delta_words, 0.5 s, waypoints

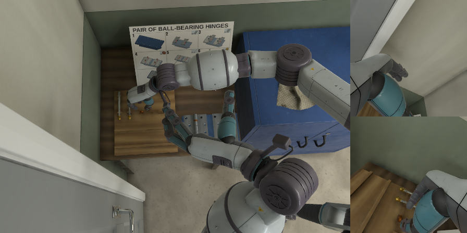R -151 1313 437, -2 99 -11, -100 -2 1, 14, tips 21 34 153, 23 82 155, 9 54 93. L 52 679 228, -18 37 91, 96 -15 25, 119, tips 21 14 152, 30 -130 154, 6 -130 154. Base. Camera 1385, 0 96 29, 100 0 0

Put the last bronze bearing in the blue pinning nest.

R right 1 down 36 near 7 tipleft 1 open 1t500500500i500501500m500500500 L right 2 up 1 tipaway 0t500500500m500500500 B500500500
